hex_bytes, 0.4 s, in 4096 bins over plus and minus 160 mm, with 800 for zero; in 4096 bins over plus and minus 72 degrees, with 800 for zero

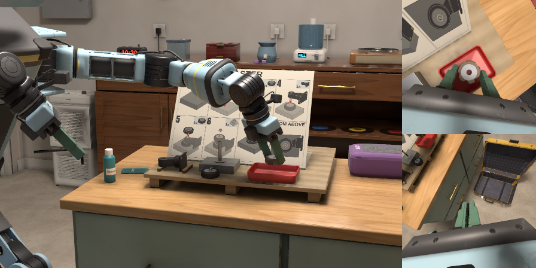R -250 282 1065, 61 77 18, 28 0 -96, 4. L 195 393 1426, 38 91 19, 47 -1 -89, 51. Base. Camera 1154, 0 23 97, 100 1 0

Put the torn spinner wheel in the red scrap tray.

800800800800800800FFB7957FC8E8800800800B00800800800
